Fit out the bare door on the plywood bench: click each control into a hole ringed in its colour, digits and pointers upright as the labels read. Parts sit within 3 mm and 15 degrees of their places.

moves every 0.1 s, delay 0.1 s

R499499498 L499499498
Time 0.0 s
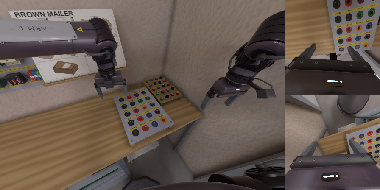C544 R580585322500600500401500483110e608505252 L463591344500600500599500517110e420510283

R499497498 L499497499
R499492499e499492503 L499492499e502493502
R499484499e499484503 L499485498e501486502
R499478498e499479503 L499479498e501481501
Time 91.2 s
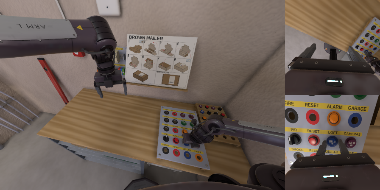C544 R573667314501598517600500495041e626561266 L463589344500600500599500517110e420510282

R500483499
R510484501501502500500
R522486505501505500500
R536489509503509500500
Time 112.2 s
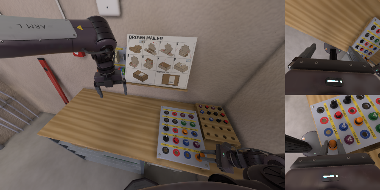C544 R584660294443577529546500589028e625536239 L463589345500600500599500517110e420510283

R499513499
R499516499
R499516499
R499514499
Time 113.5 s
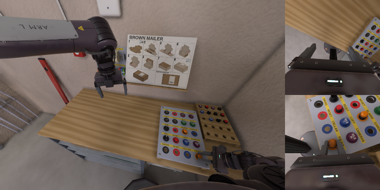C544 R584669295442576530546500589028e628543246 L463590345500600500599500517110e421510284

R500498499
hold
hold
hold
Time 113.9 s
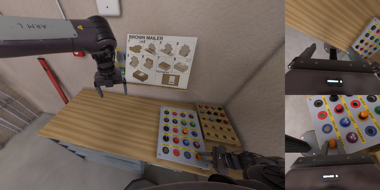C544 R584668294443576529546500589028e627543245 L463589345500600500599500517110e420510282

hold
R499499499
hold
hold
hold
R499499499500500500513
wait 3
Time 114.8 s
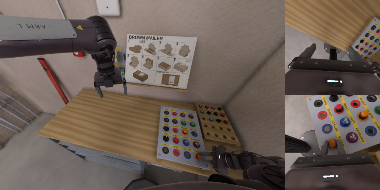C544 R583669294443577529546500589028e627543245 L463589345500600500599500517110e420510282

hold
hold
hold
R500494498
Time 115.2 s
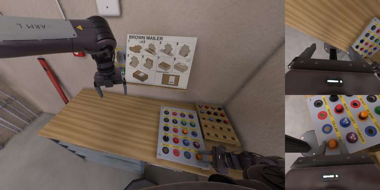C544 R583668294443577529546500589041e627543245 L463589344500600500599500517110e420510282

R500488498
R500483498
R500480499
R506482507500501500500
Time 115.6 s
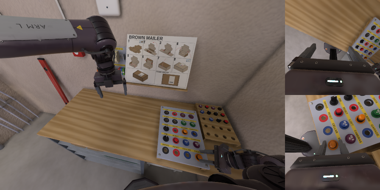C544 R584663294443577529546500589041e626539242 L463589344500600500599500517110e420510282

R514485517500502500500
R524489527500504499500
R530492534499507499500
R534495538499509499500e504513503
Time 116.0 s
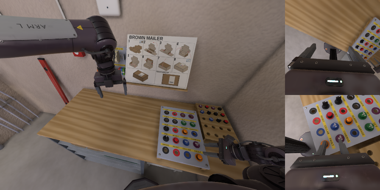C544 R592657303445577532550500587041e625536240 L463589345500600500599500517110e420510283

R535497538500510498500e504514506
R535499537500511498500e504514512
R535500537499512498500e504515514
R534500538499512498500
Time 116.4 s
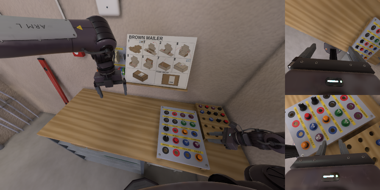C544 R610657322453579540565500576041e627543244 L463589344500600500599500517110e420510282

R534501539499511498500
R533503539499511499500
R532504539499511499500
R531505540499509498500
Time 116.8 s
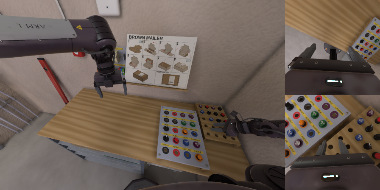C544 R623658338460580545576501566041e628548250 L463589344500600500599500517110e420510282

R529507540499508498500
R525508536499507499500
R520508531500505499500
R514507523500503499500
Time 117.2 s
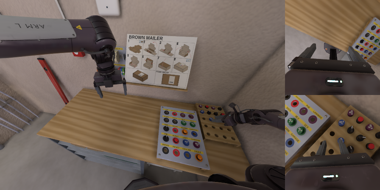C544 R637662356467582548583501556041e626561265 L463589344500600500599500517110e420510282

R509507515500502499500
R505505508
R502503502
hold
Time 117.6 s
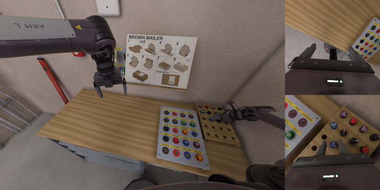C544 R640665361468582548584501555041e624565270 L463589344500600500599500517110e419510282

R499500498
hold
hold
R499505499
R498512499
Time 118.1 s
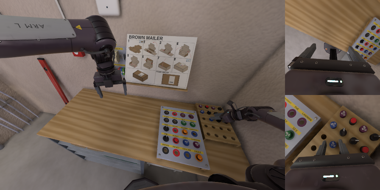C544 R640665361469582548584500555041e624566271 L463589344500600500599500517110e420510282

R498515498
R499514498
R499509499
R499505498
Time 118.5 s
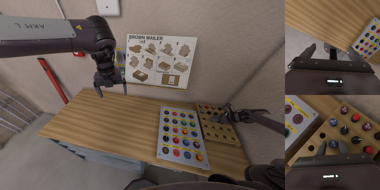C544 R640672361468582548584500555041e622570274 L463589344500600500599500517110e420510282

hold
hold
hold
R499498499500500500460
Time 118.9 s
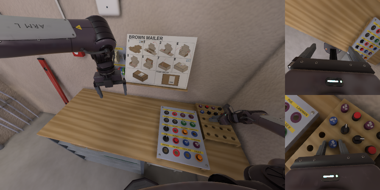C544 R640673361468582548584500555041e622570274 L463589344500600500599500517110e420510282

hold
hold
hold
hold
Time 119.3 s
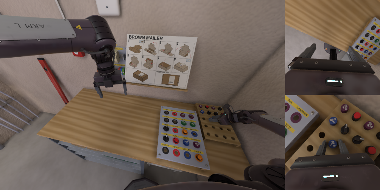C544 R640673361468582548584500555029e622570274 L463589344500600500599500517110e420510282

hold
hold
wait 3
R499490498
R499480498
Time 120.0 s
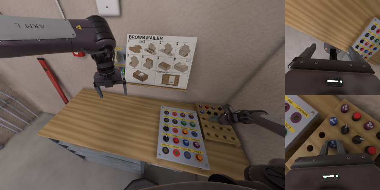C544 R640673361468582548584501555027e623569273 L463589344500600500599500517110e419510282

R499471498
R497467497
R489472490500499500500
R479480481500498500500
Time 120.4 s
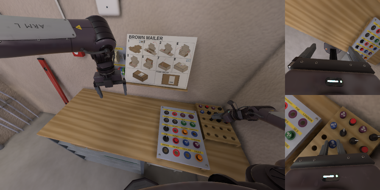C544 R639660361469582548584500555027e626562267 L463589344500600500599500517110e419510282

R471486473500496500500
R465490468500495500500
R462492466500494500500
R461494465500493500500e502486475
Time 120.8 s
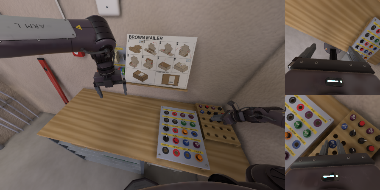C544 R626655349466582546580500559027e628552254 L463589344500600500599500517110e420510282

R461495465500492501500
R461496465500492501500
R462498464500492500500
R461497465500492500500
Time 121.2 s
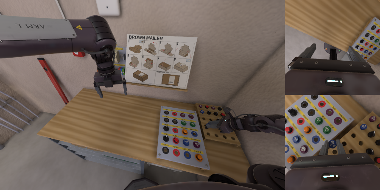C544 R609654334461582542573500568027e628545245 L463589344500600500599500517110e420510282

R461498465500492500500
R461499465500491501500
R462500465500492501500e498493489
R462502465500493500500e498495491
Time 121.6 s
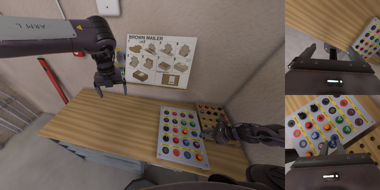C544 R592653319456582537564500577027e626540239 L463589344500600500599500517110e420510282

R462502466500493500500e498495495
R463503466500493500500e499495497
R467505469500495500500
R472506475500496500500
